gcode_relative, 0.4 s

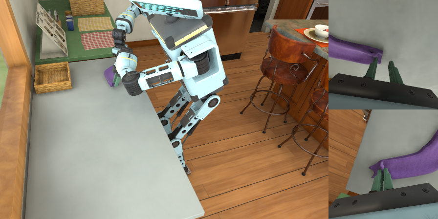R 329 -366 827, 0 0 -100, 76 65 0, 5. L 413 -122 830, 36 2 -93, -7 100 -1, 30. Base. Camera 596 1180 1741, -28 -70 -65, -94 33 5

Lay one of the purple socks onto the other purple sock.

T1 G91 G1 X-2.6 Y-1.7 Z0.2 A0.0 B0.0 C0.0 S16.0
T2 G91 G1 X-2.7 Y23.3 Z9.5
